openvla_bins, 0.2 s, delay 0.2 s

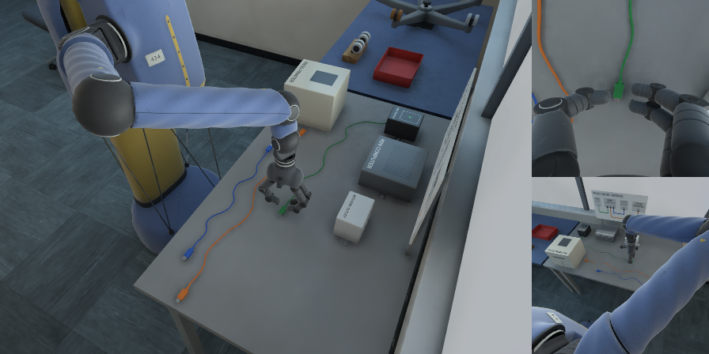R 58 88 1206, 2 72 69, 92 25 -29, 27, tips 0 -26 159, 15 24 160, -15 24 160. Base. Camera 976, -1 -68 -73

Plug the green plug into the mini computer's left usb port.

128 129 131 127 132 131 46 128 128 128 128 128 128 128 128 128 128 128 128
